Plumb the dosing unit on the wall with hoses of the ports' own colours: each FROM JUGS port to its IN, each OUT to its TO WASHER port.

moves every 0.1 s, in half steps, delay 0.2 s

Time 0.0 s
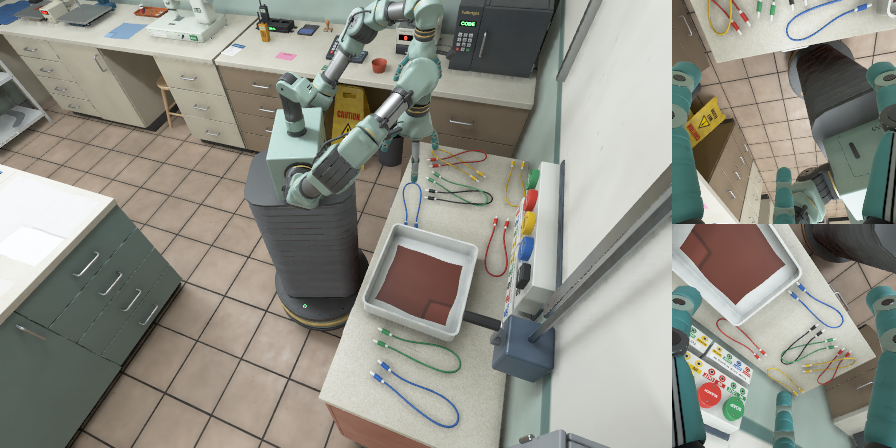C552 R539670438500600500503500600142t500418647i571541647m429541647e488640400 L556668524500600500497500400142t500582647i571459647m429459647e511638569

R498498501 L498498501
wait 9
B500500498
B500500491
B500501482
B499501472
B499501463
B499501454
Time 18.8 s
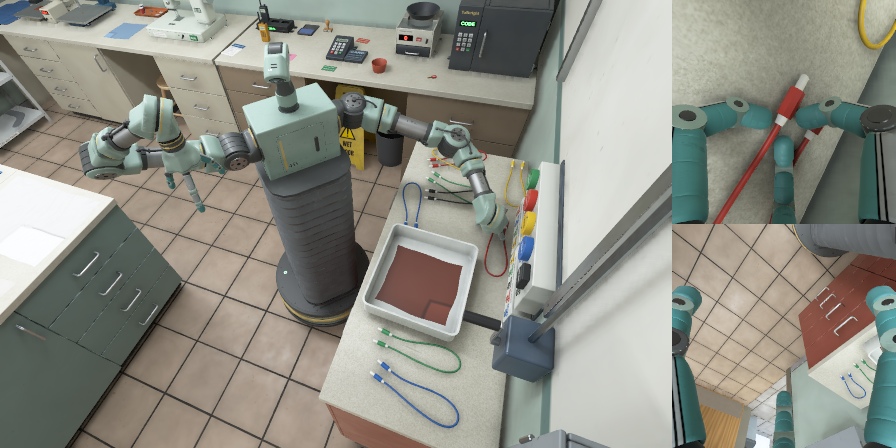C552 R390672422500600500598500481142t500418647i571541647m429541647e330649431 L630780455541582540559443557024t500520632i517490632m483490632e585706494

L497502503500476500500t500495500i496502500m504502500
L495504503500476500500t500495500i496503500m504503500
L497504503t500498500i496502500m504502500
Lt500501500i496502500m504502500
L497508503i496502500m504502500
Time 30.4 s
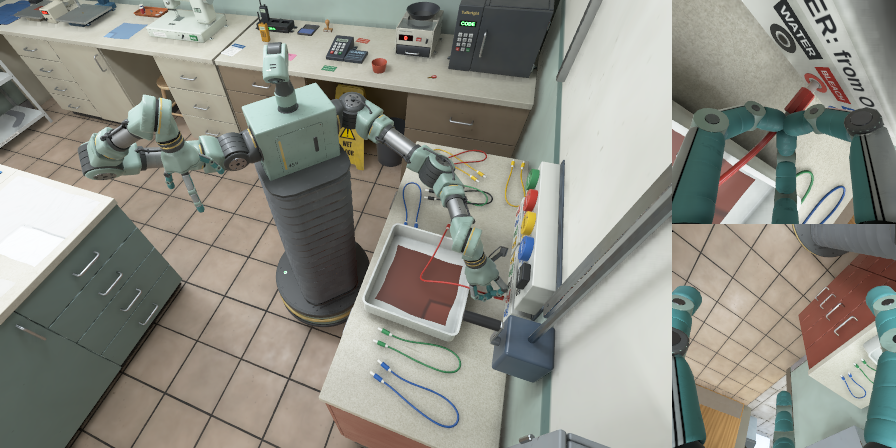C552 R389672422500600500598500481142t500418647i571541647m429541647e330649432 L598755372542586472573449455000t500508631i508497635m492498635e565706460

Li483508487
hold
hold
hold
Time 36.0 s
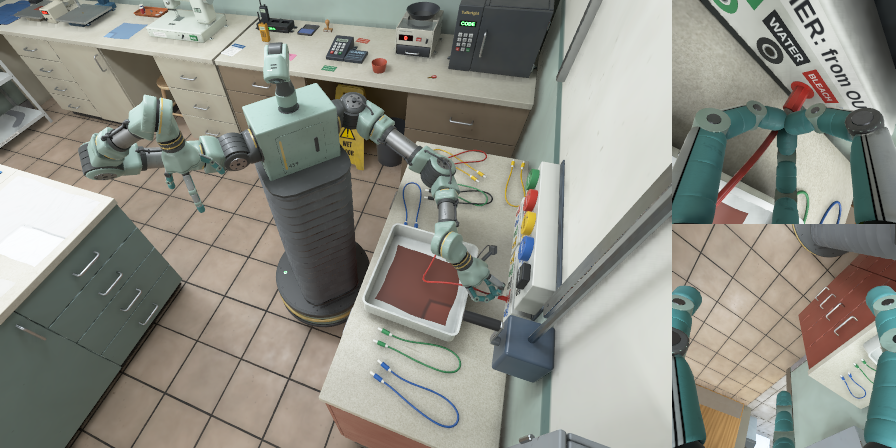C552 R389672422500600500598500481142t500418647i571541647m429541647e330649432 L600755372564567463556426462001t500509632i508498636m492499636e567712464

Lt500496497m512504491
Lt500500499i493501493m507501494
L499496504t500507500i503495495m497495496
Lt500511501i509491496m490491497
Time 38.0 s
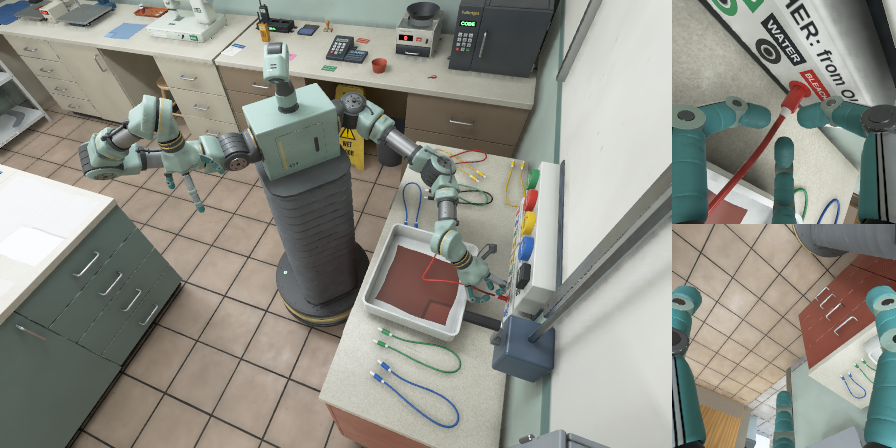C552 R389672422500600500598500481142t500418647i571541647m429541647e330649432 L599753372564567463556426462026t500521633i518490633m482490633e568711465

L455434524
L458438523
L465450519
L479468515
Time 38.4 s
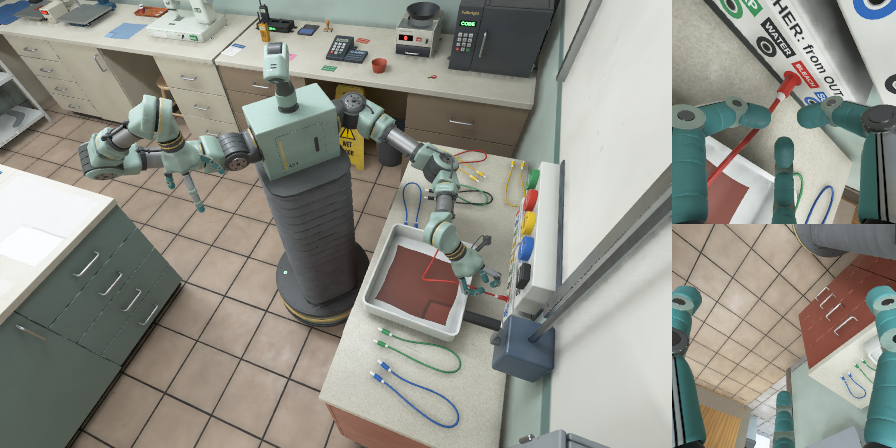C552 R389672422500600500598500481142t500418647i571541647m429541647e330649432 L593745375564567463556426462026t500521633i518490633m482490633e570709467

L490482507
hold
hold
hold
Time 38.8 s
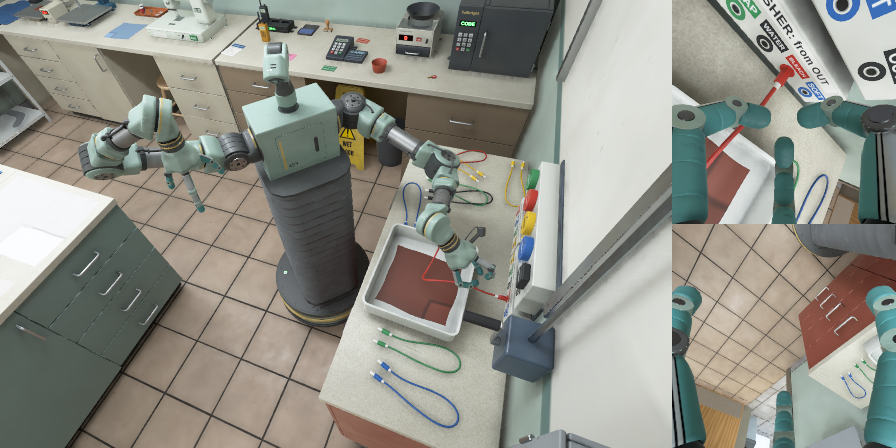C552 R389672422500600500598500481142t500418647i571541647m429541647e330649432 L589739378564567463556426462026t500521633i518490633m482490633e571708467

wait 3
L499496502
hold
hold
L506500516499498502500
L514504531499496502500
L530512561500490506500
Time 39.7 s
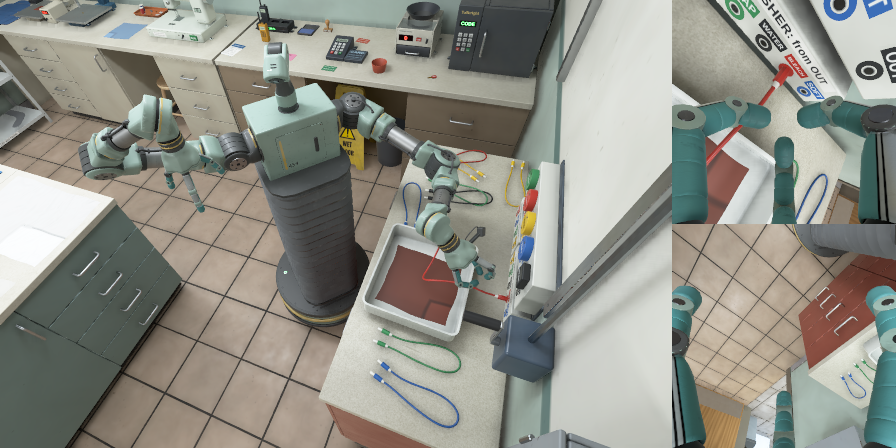C552 R389672422500600500598500481142t500418647i571541647m429541647e330649432 L589739377564567463556426462026t500521633i518490633m482490633e570707467

L546518586500484508500
L560526614499476512500
L569532633498470514500
L574534645499466516500e551500604
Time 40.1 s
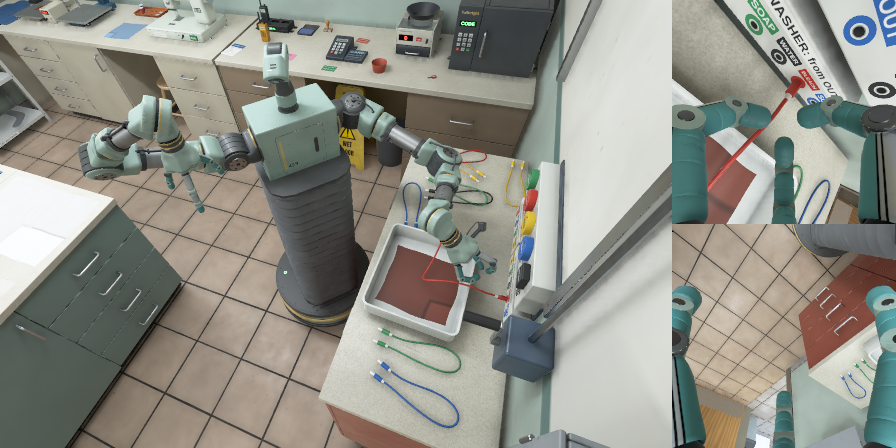C552 R389672422500600500598500481142t500418647i571541647m429541647e330649432 L592740384564569466559428465026t500521633i518490633m482490633e574708472

L579532650499464516500
L579528650500464515500
L579522650500462515500
L578516652500462513500
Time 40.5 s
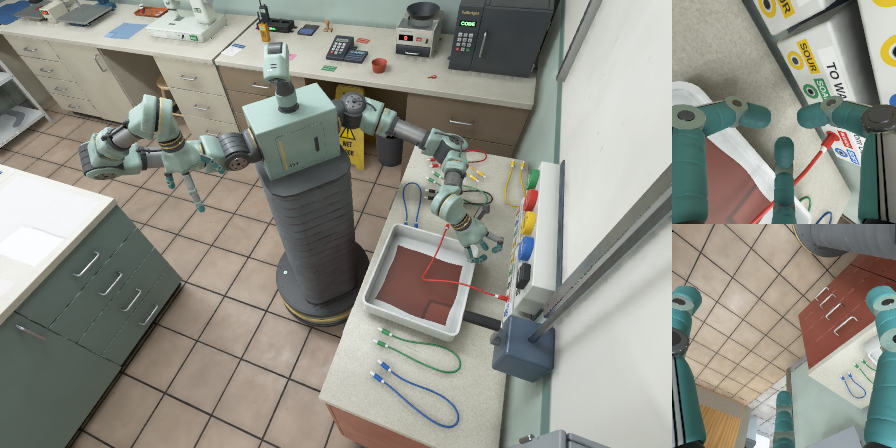C552 R389672422500600500598500481142t500418647i571541647m429541647e330649432 L603746406563574476570433476026t500521633i518490633m482490633e582709489

L578510652500462513500
L580506653499460512500
L580506653499460510500
L580506653499460510500
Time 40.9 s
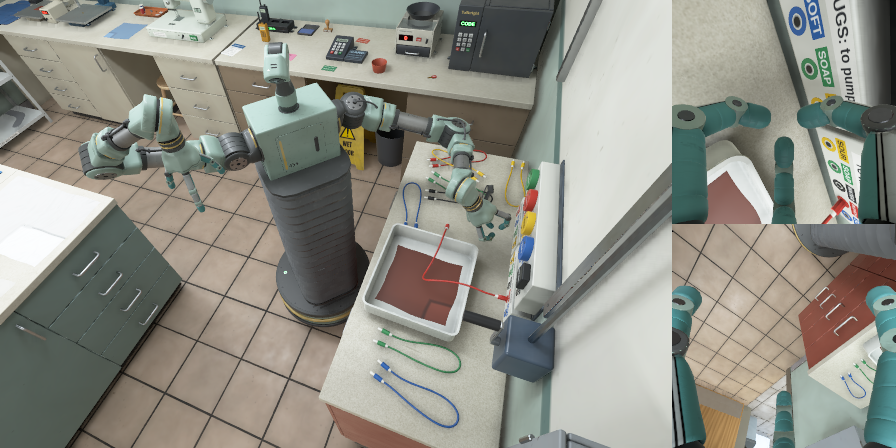C552 R389672422500600500598500481142t500418647i571541647m429541647e330649431 L616750431561578489578438492026t500521633i518490633m482490633e588706508

L578506652502460509500
L578504652502460509500
L578504652502460507500
L578506652503460505500
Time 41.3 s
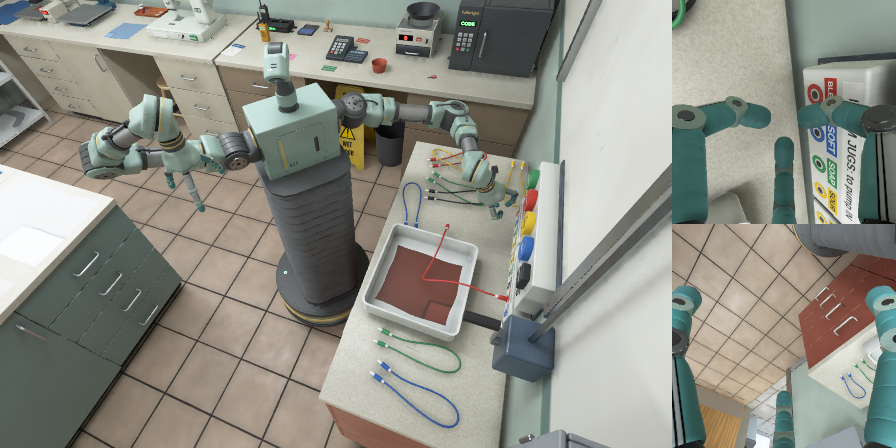C552 R389672423500600500598500481142t500418647i571541647m429541647e330649431 L629751455557582501581443510026t500521633i518490633m482490633e590701525

L578506652501460502500
L578506652501460502500
L578506652502460501500
L579512650504460501500
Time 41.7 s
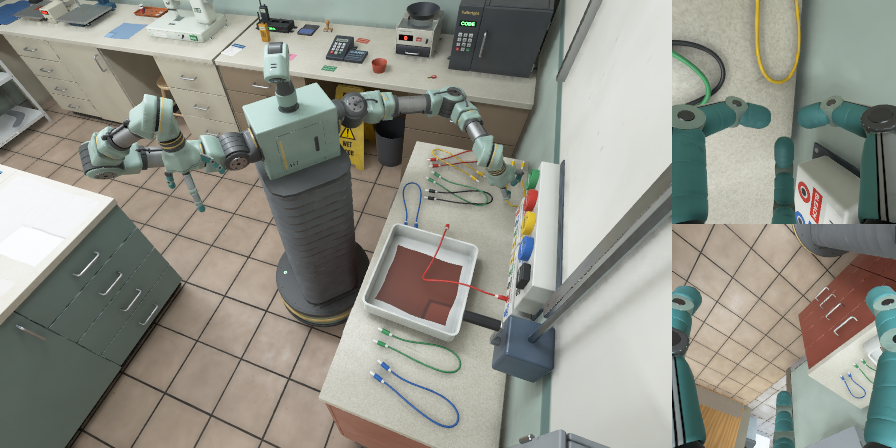C552 R390672423500600500598500481142t500418647i571541647m429541647e330649431 L642753480553584515579445527026t500521633i518490633m482490633e589696538

L578520648504460499500
L576532645504460499500
L573544642505462497500
L565552627503464497500
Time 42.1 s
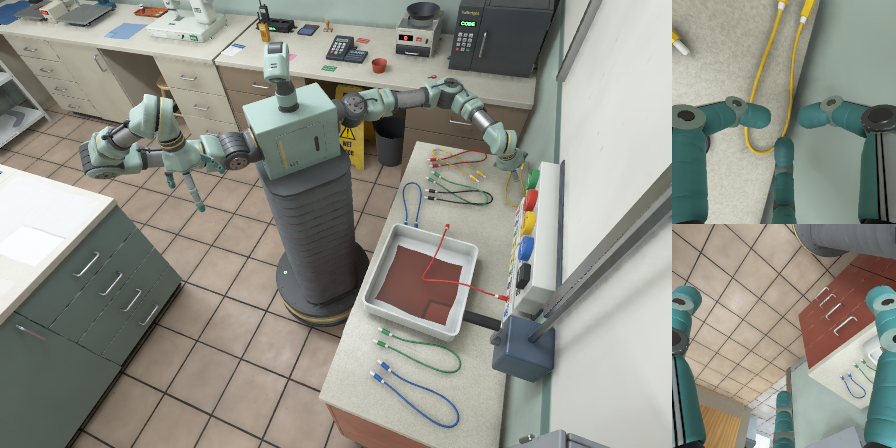C552 R390672423500600500598500481142t500418647i571541647m429541647e330649431 L654755504547584527572446544026t500521633i518490633m482490633e587692545

L553558609503470497500
L539556580503476497500
L524550553503484497500
L512538529
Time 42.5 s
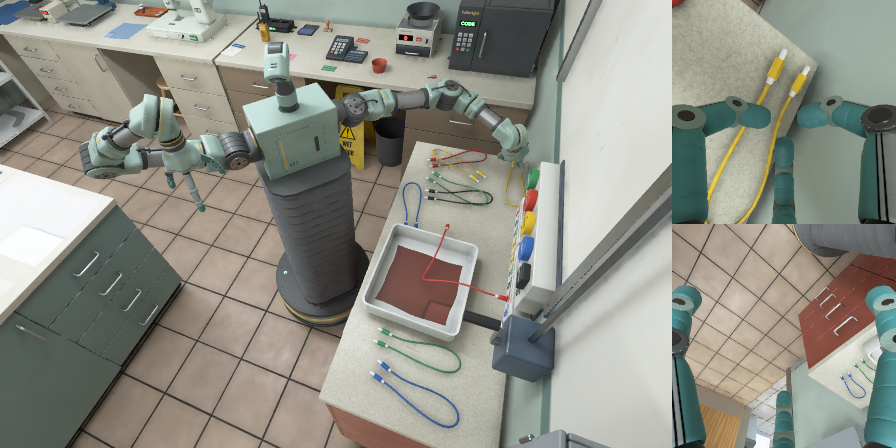C552 R390672423500600500598500481142t500418647i571541647m429541647e330649431 L665763526541583538561444556026t500521633i518490633m482490633e587695545

L504524514
L499512504
L498504501
hold
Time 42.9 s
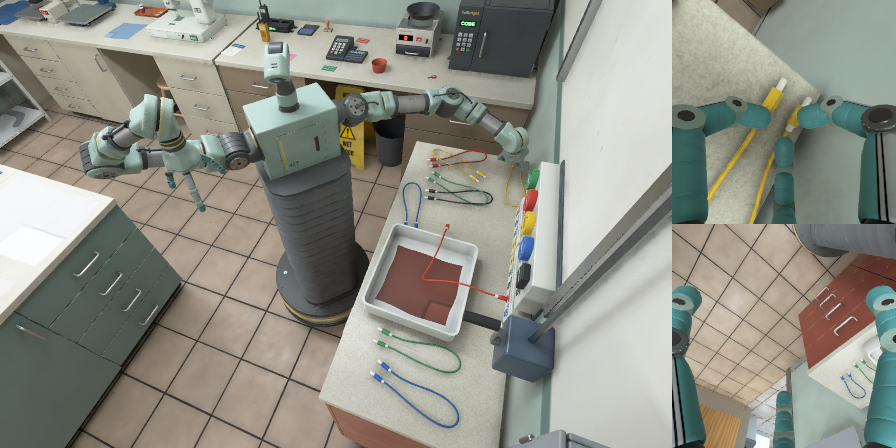C552 R390672422500600500598500481142t500418647i571541647m429541647e330649431 L669771533539582542556443560026t500521633i518490633m482490633e588699541

hold
hold
L498496501500498500500
hold
L496498499500500500500t500499499i499501499m501500499
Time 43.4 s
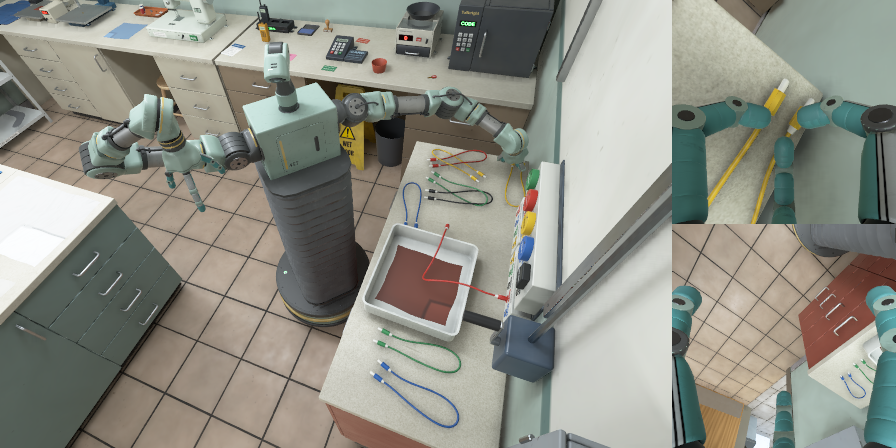C552 R390672423500600500598500481142t500418647i571541647m429541647e330649431 L669772533540582542556443560026t500521633i518490633m482490633e588700541

L496502499t500496498i495503497m505502497
L496506499500502500500t500499500i499501500m501500500
L496510499500502500500t500497499i496502498m504503498
L497510497500502500500t500499501i499500502m501501502
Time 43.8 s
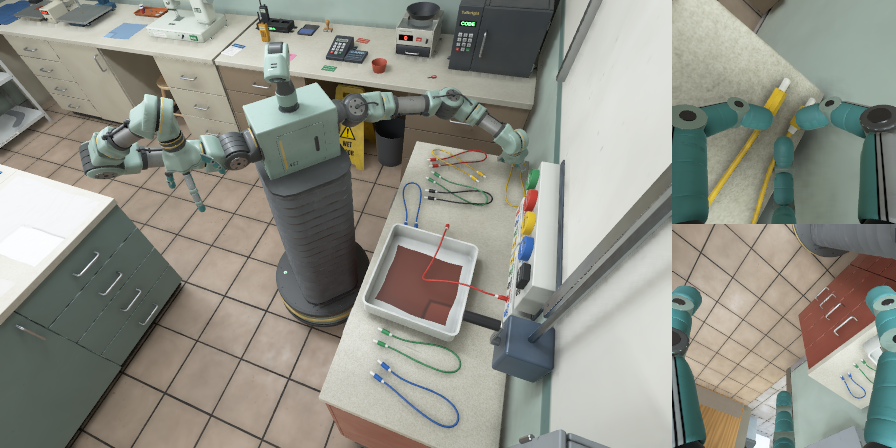C552 R390672423500600500598500481142t500418647i571541647m429541647e330649431 L669772532539582542556443560021t500519632i516491631m484490631e588700540

L497512497500502500500t500498499i497501499m502501499
L497512497500502500500t500500501i501500502m500500502
L497512497500502500500t500500501i501500501
L496510499500502500500
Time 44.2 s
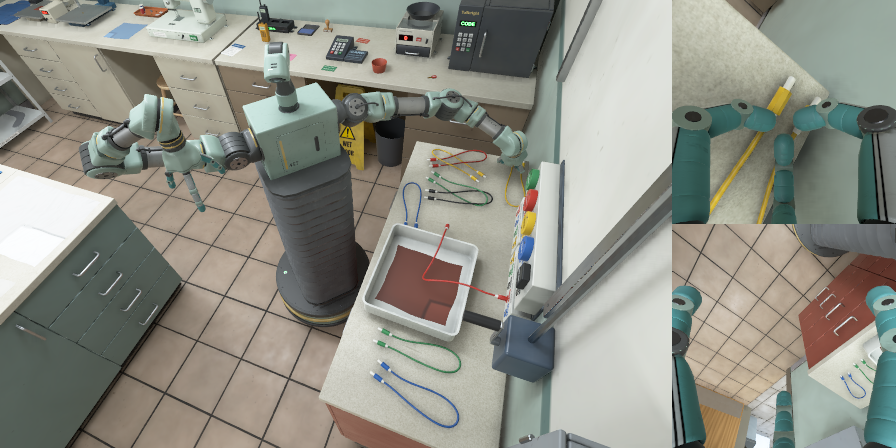C552 R390672423500600500598500481142t500418647i571541647m429541647e330649431 L669775532540582541557443559017t500517632i514492632m486492631e588701540

L496510499
L498512501
L498512501
L498512501
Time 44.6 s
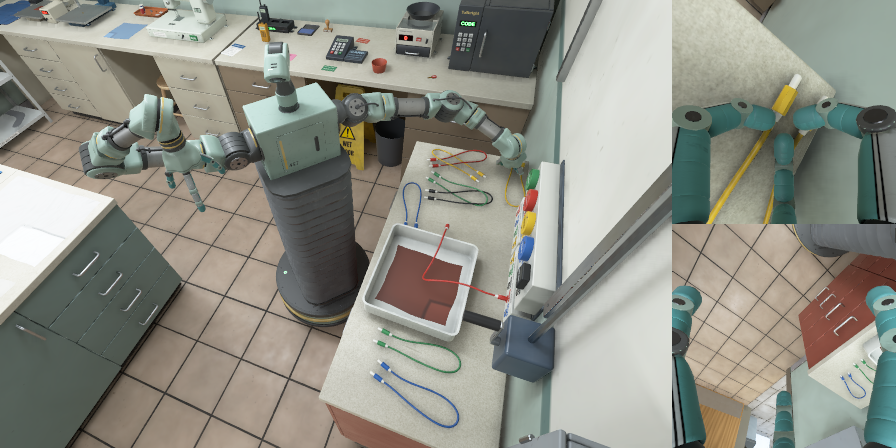C552 R390672423500600500598500481142t500418647i571541647m429541647e330649431 L669777531540582541558443558018t500517633i515492633m485492633e588702539

L498512501
L498512501
L498512501
L496508501500490500500
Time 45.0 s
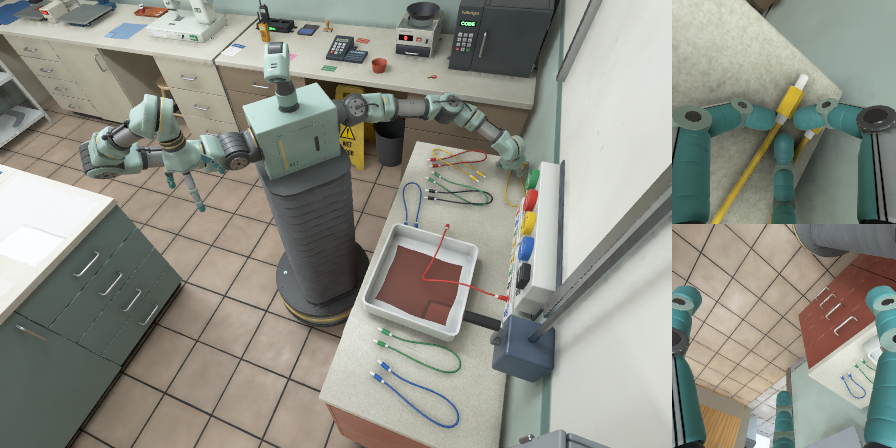C552 R390672423500600500598500481142t500418647i571541647m429541647e330649431 L669780532540582541558443558018t500517633i515492633m485492633e587704538

L498496501500500500500
hold
Li500498500m500498500
Li500499500m499498500
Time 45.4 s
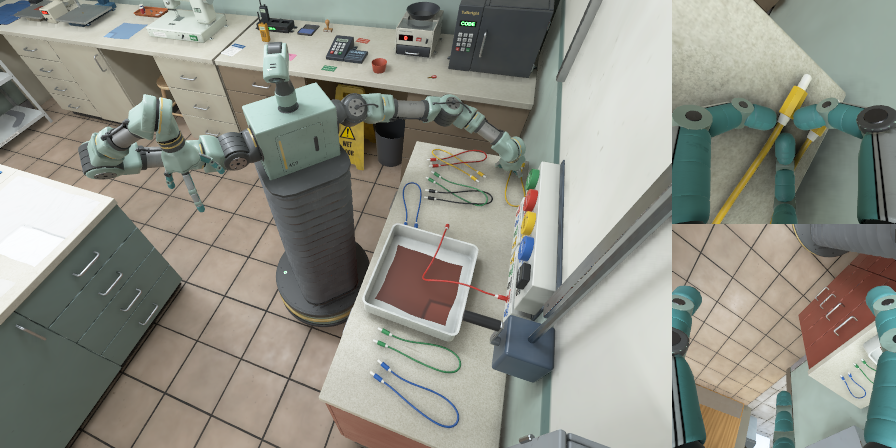C552 R389672422500600500598500481142t500418647i571541647m429541647e330649431 L668780532539582542557443559018t500518633i515492633m485493633e587705536

Li500499500
hold
L498498501500494500500t500495500i496502500m504502500
L498500499500476500500
L500502500501458498500t500500499i496503500
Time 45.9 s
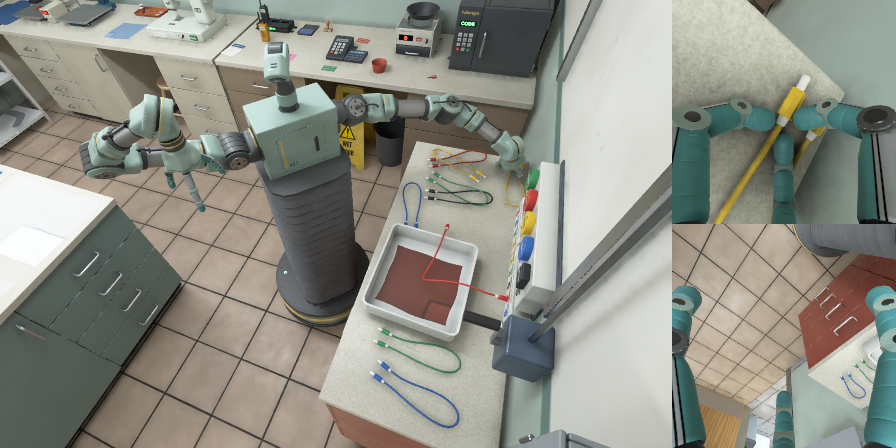C552 R390672423500600500598500481142t500418647i571541647m429541647e330649431 L669780532540582541557443558019t500518633i515491633m485491632e587704538

L496504499501454498500t500502500i496503500m504503500
L494506498500466500500i496503500m504503500
L494504500i500499500m504503500
L495506503m505503500
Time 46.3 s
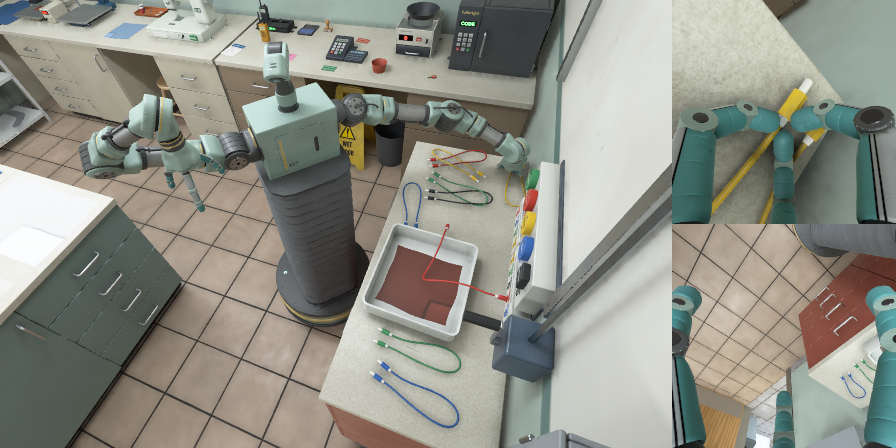C552 R389672423500600500598500481142t500418647i571541647m429541647e330649431 L669780532533582547547442567011t500516632i511494633m489494632e588709529

Li501498499m505503499
Lm506503499
L497504503t500498499i496501498m503502497
L497500503t500496498i494502496m505503495
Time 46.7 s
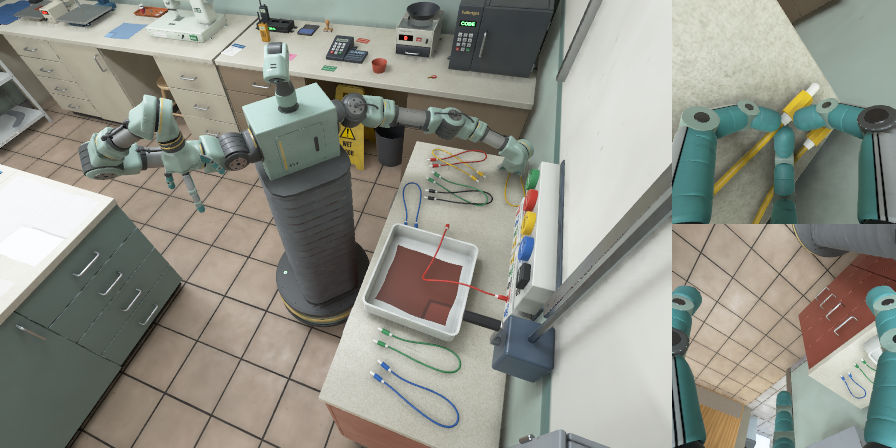C552 R389672422500600500598500481142t500418647i571541647m429541647e330649431 L668780532529582550541442570010t500518632i511495633m492496634e588710524

L498492501501500498500i493502497
L498480501503500497500i494502497m505502496
L498466501513500491500t500498500
L497450503525500485500t500498500i494502497m507502496
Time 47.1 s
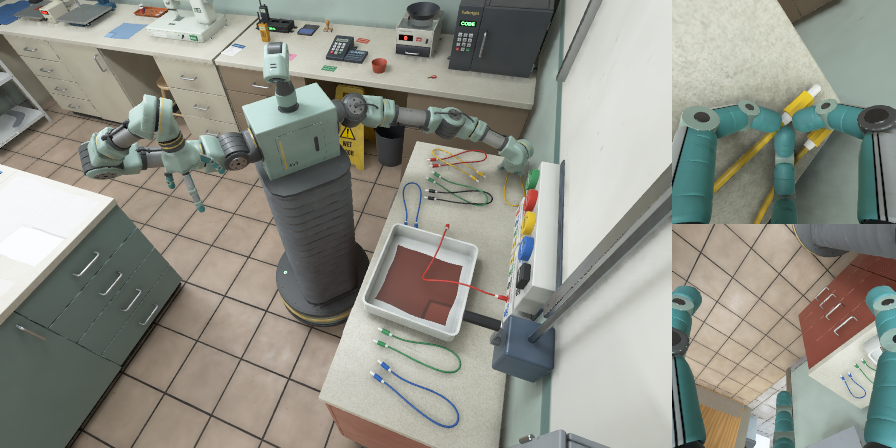C552 R389672422500600500598500481142t500418647i571541647m429541647e330649431 L668780532529582550541442570007t500516631i511495632m493497633e588710524

L496442501538500478500t500499500m506502496
L496438501546500472500t500499500
L496444499546500472500
L498456499538500476500
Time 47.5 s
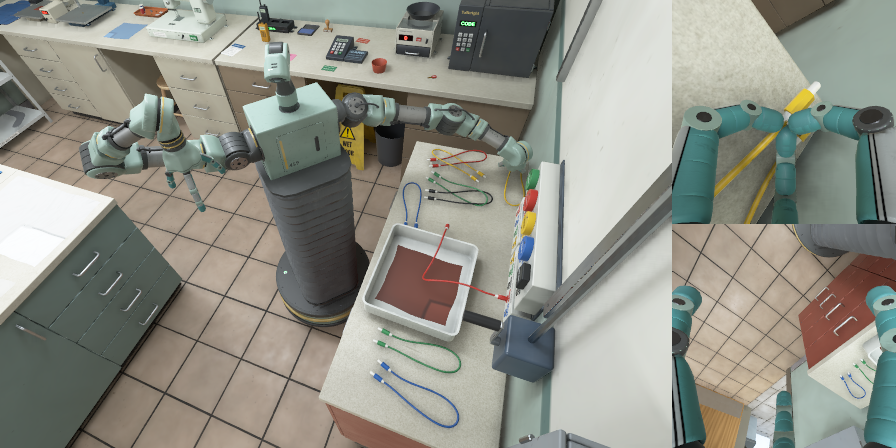C552 R390672423500600500598500481142t500418647i571541647m429541647e330649431 L668776532533576556538435565005t500513630i510496632m493498633e588708527

L498470499525500485500
hold
hold
L497494503502500499500
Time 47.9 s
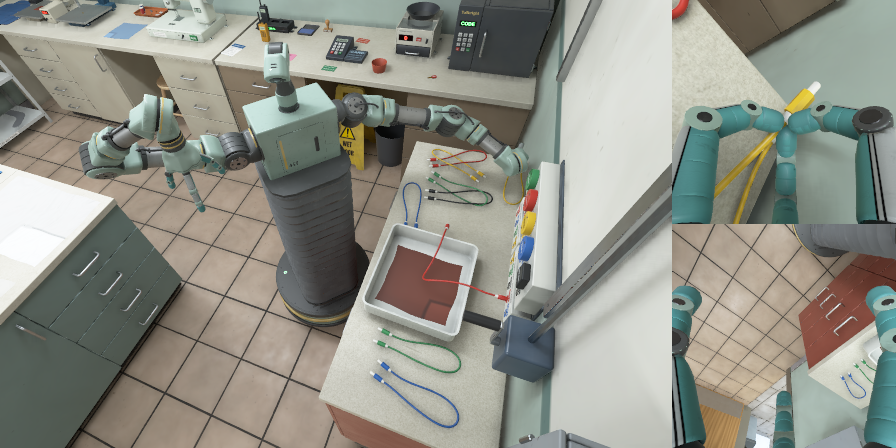C552 R390672422500600500598500481142t500418647i571541647m429541647e330649431 L668767532543554573527416546005t500513630i510497632m493498633e588709526

hold
hold
hold
hold
L496496499
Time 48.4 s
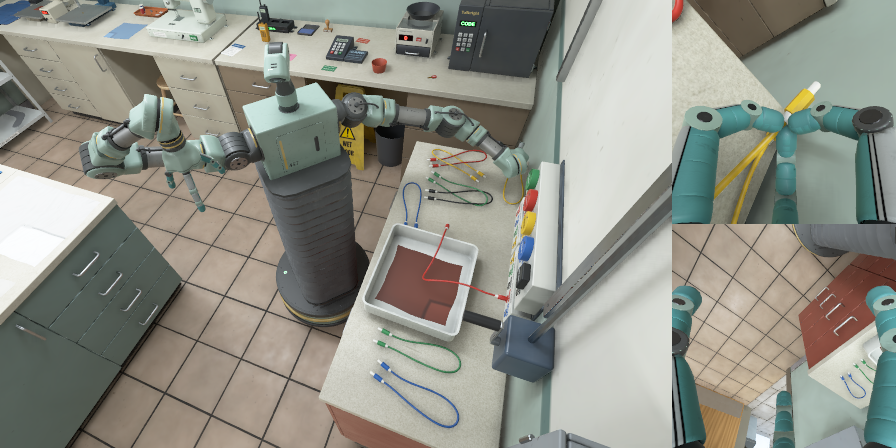C552 R390672423500600500598500481142t500418647i571541647m429541647e330649431 L668766533544551574526414544005t500513630i510497632m493498633e588709525

L494496498
hold
L496496501
hold
hold
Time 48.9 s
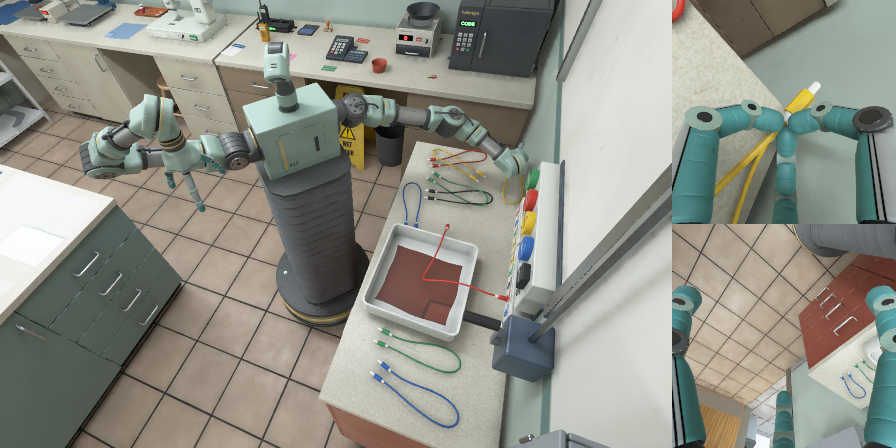C552 R390672423500600500598500481142t500418647i571541647m429541647e330649431 L668766532544551574526414544005t500513630i510497632m493498633e588709525

L490494497499500504500
L480490490500502508500
L461484478495504509500
L443480469491510508500
L421474456487514509500
L401466446483518509500
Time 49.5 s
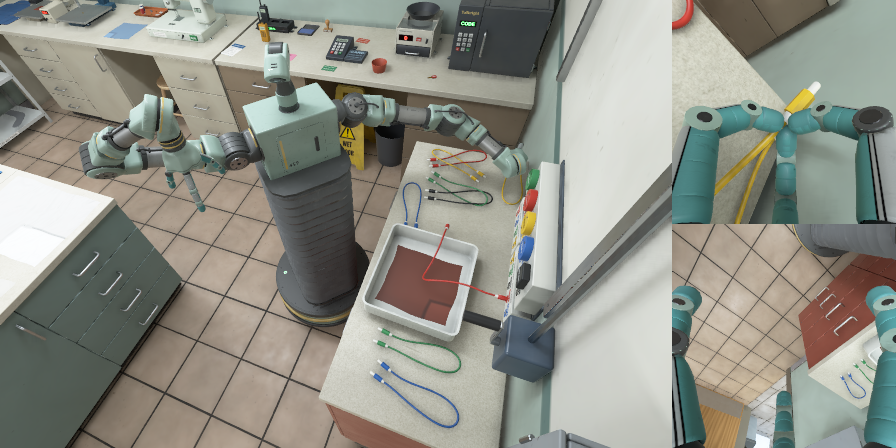C552 R390672422500600500598500481142t500418647i571541647m429541647e330649431 L666765531543553573529415544005t500513630i510497632m493498633e588708527

L384462433480522513500
L371458422479526515500
L365458413481526515500
L365462406486528513500
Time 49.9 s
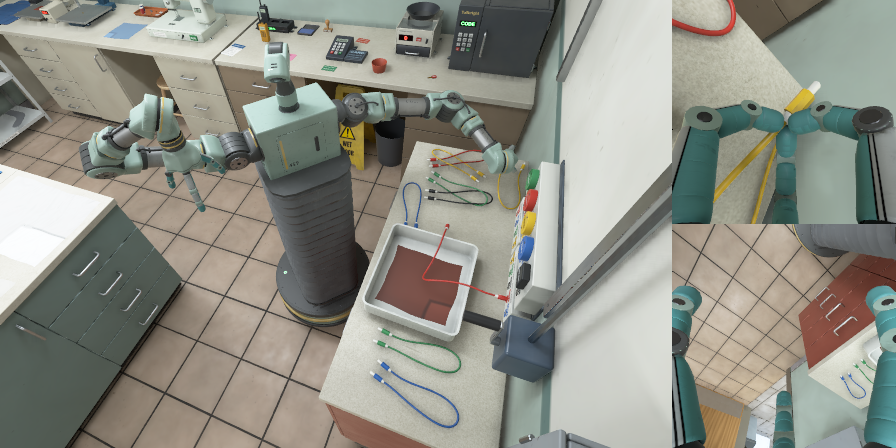C552 R390672423500600500598500481142t500418647i571541647m429541647e330649431 L653761522546561564537421548005t500513630i510497632m493498633e588700539

L369466399491526508500
L373472392497526503500
L378478383502526499500e513524420
L386484377506526495500e514520394
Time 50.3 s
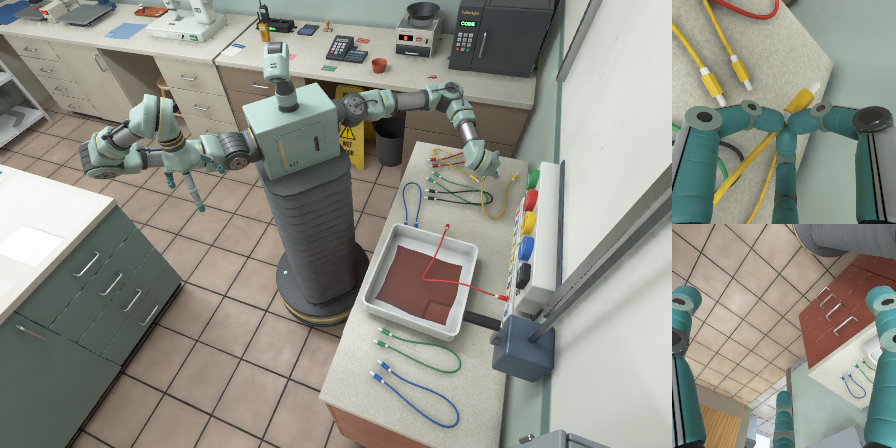C552 R390672423500600500598500481142t500418647i571541647m429541647e330649431 L634756509550569552549428549005t500513630i510497632m493498633e587696543

L402488386507522492500e515496379
L420488402507518490500e511478378
L433490416507516490500e506462381
L429490415507516490500e498452366
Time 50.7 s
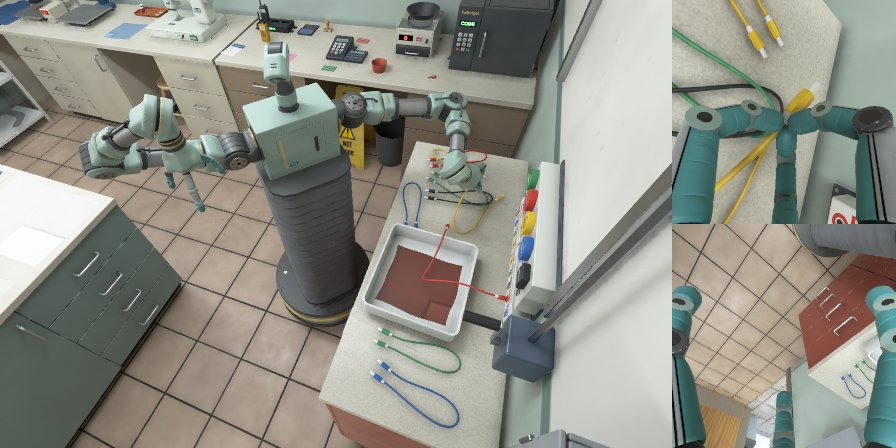C552 R390672422500600500598500481142t500418647i571541647m429541647e330649431 L613753488558568545555426539005t500513630i510497632m493498633e590699530

L417490401510518488500e484436333
Re500500500 L403488384510520486500e464424302
L397486376511522482500e439424288
L402486373509526484500e424440305
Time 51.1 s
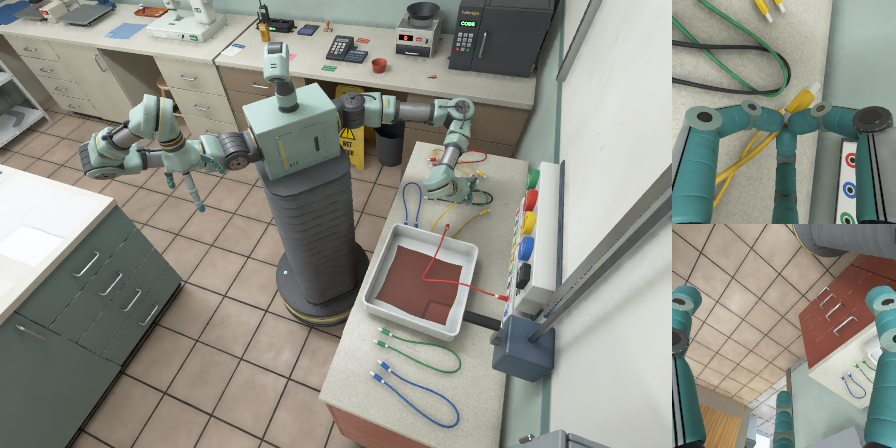C552 R390672423500600500598500481142t500418647i571541647m429541647e330649431 L602752473566562542554422531005t500513630i510497632m493498633e590692509

L412488374506530487500e421460337
L432486376501536496500e437486388
L454486378498544506500e462506437
L484486385495550517500e498526493
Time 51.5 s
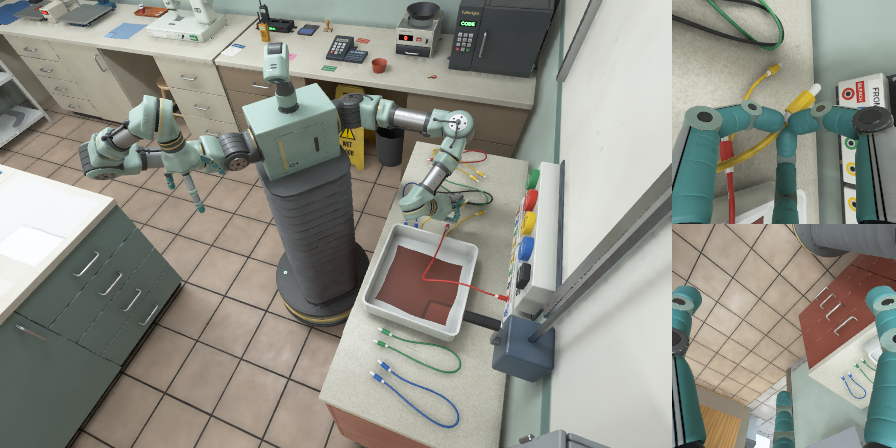C552 R389672422500600500598500481142t500418647i571541647m429541647e330649431 L587750452577553535550416519005t500513630i510497632m493499633e580681477

L501490417495542517500e512522516
Le515520521
hold
hold
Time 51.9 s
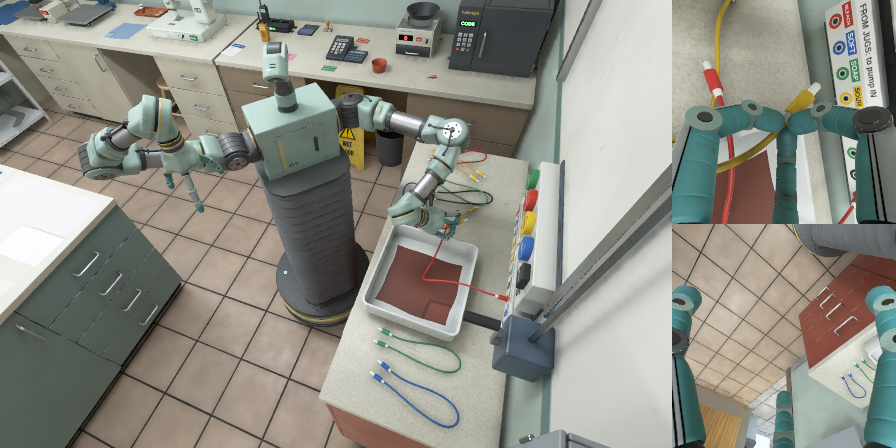C552 R389672422500600500598500481142t500418647i571541647m429541647e330649431 L581749434580557517557418508005t500513630i510497632m492499633e576682471

hold
L499496502
hold
hold
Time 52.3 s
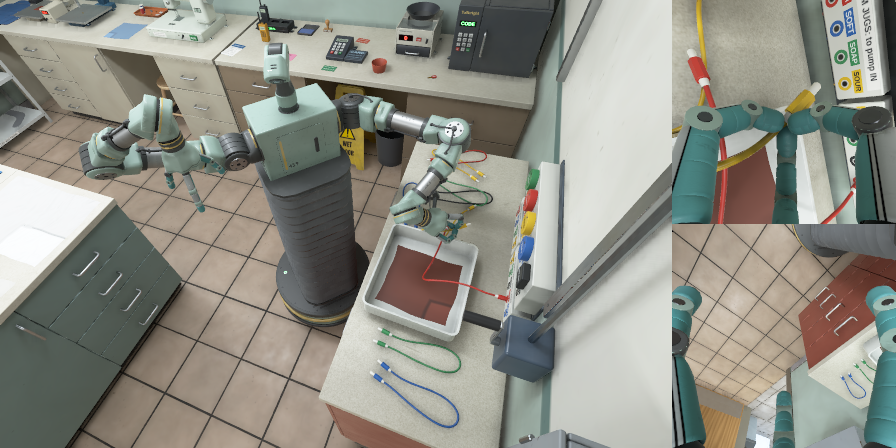C552 R389672422500600500598500481142t500418647i571541647m429541647e330649432 L583749430579560510560420505005t500513630i510497632m492499633e577683473

hold
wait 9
L504498493499506504500
L509496482500514508500
L521496463499526516500
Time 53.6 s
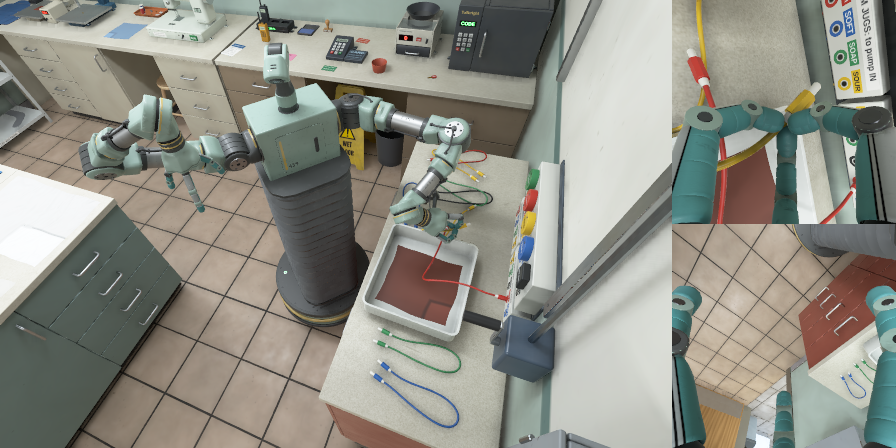C552 R389672422500600500598500481142t500418647i571541647m429541647e330649432 L583749430579560510560420505005t500513630i510497632m492499633e577683473

L536496448498536522500
L551500440498544527500
L564504438500548527500
L572510438501548525500
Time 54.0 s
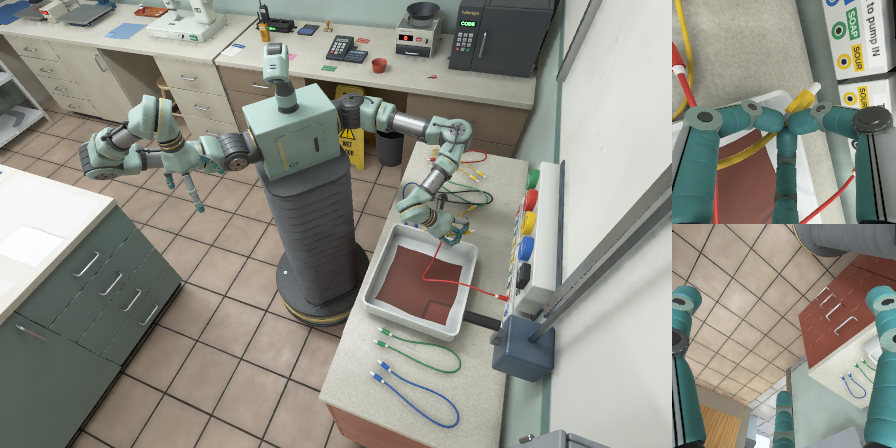C552 R389672422500600500598500481142t500418647i571541647m429541647e330649432 L586749424574567500567426496005t500513630i510497632m492499633e580688478

L576514441502548521500
L576520445501544517500
L572524452500538513500
L560522466500528508500
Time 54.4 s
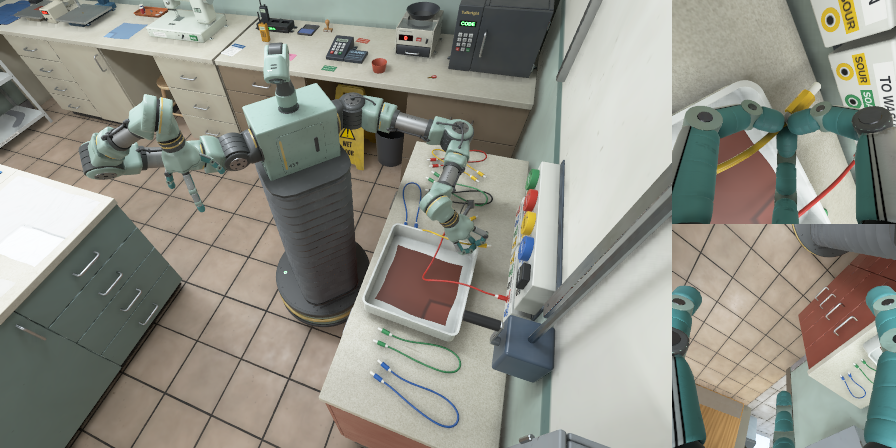C552 R389672422500600500598500481142t500418647i571541647m429541647e330649432 L596751413561577484574436477004t500512630i510497632m493499633e584696488

L544518477499520504500
L526510489
hold
hold
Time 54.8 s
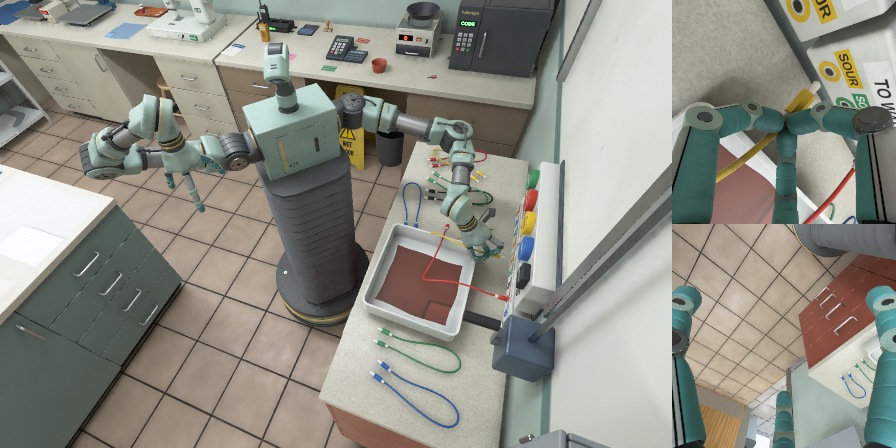C552 R389672422500600500598500481142t500418647i571541647m429541647e330649432 L606755407554580475572440465004t500512630i510497632m493499633e585699491

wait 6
L499498502
hold
hold
hold
hold
